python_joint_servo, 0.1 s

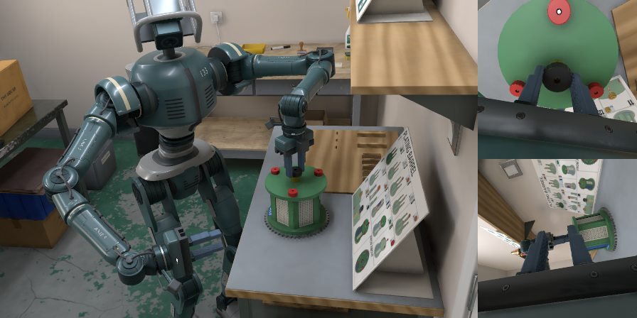R joints 65 54 -86 64 3 66 -22, 565 -239 185, 27 96 -1, -1 -1 -100, 30. L joints 95 34 -95 100 -86 87 64, 460 123 179, 0 0 -100, 3 100 0, 38. Torso joints 450. Base. Camera 1310 -680 905, -71 50 -50, 62 78 -8
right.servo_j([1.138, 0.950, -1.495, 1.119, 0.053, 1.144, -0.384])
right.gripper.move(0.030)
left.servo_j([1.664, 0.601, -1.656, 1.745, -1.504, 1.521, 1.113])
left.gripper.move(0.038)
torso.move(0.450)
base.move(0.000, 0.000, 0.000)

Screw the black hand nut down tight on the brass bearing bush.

right.servo_j([1.138, 0.948, -1.495, 1.116, 0.054, 1.146, -0.384])
left.servo_j([1.665, 0.591, -1.658, 1.735, -1.501, 1.527, 0.641])
left.gripper.move(0.000)
